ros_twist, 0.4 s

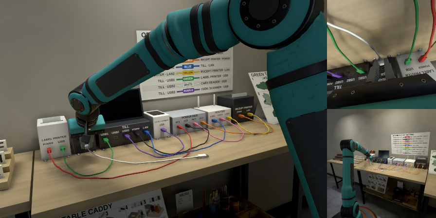R 801 397 50, 57 6 -82, -12 99 0, 16. Camera -97 413 330, 93 -32 -19, -34 -94 -5

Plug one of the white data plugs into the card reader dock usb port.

twist: {linear: {x: 0.045, y: -0.001, z: 0.004}, angular: {x: 0.00, y: 0.00, z: 0.00}}
gripper: {position: 0.000}
